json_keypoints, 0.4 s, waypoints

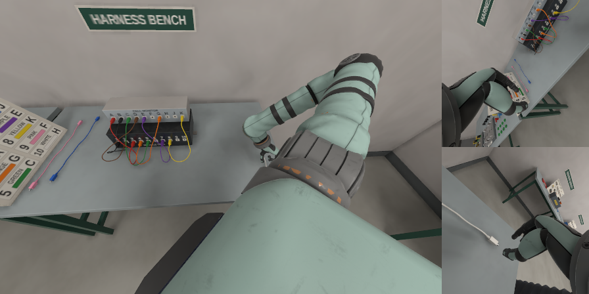R 118 -457 84, -9 15 -98, -86 -52 0, 15, tips 13 20 104, 13 59 105, 6 37 62. L 499 325 353, 17 18 -97, -72 70 0, 15, tips 13 -20 104, 13 -59 105, 5 -36 62. Base. Head -49 51. Camera 56 -57 632, 39 -47 -79, -75 -66 2
{"right": {"points": [128.0, -475.5, 202.4, 132.7, -448.3, 84.3, 102.4, -466.6, 84.2], "thumb": [13.1, 19.7, 104.5], "index": [12.9, 58.9, 105.4], "middle": [5.6, 36.5, 61.8]}, "left": {"points": [478.5, 303.6, 468.8, 486.8, 337.3, 352.6, 511.9, 313.0, 352.6], "thumb": [13.4, -19.8, 103.9], "index": [12.8, -58.6, 105.2], "middle": [5.3, -36.0, 62.3]}, "base": [0.0, 0.0, 0.000], "head": [-0.852, 0.899]}

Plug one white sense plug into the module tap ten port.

{"right": {"points": [116.2, -491.0, 167.7, 117.4, -464.6, 49.2, 89.8, -487.1, 49.3], "thumb": [13.7, 19.6, 104.4], "index": [12.8, 59.0, 105.5], "middle": [5.5, 36.7, 61.7]}, "left": {"points": [478.6, 303.5, 468.8, 486.9, 337.3, 352.6, 512.1, 312.8, 352.6], "thumb": [12.9, -19.2, 104.6], "index": [13.3, -58.2, 105.4], "middle": [5.3, -36.6, 62.1]}, "base": [-0.2, -0.2, 0.000]}
